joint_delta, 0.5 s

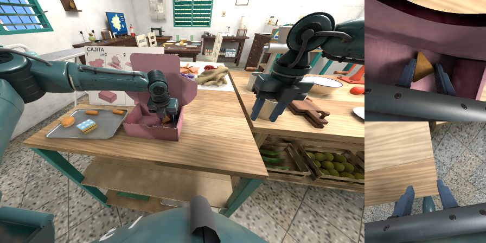R joints 122 45 -105 103 -67 93 -125, 438 -201 962, 1 0 -100, 0 -100 0, 45. L joints 107 33 -111 99 85 -69 66, 535 133 842, 33 -1 -94, -2 -100 0, 37. Torso joints 252. Base. Camera 114 10 1190, 76 9 -64, 12 -99 0

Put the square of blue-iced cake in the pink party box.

L502500501500501498499515
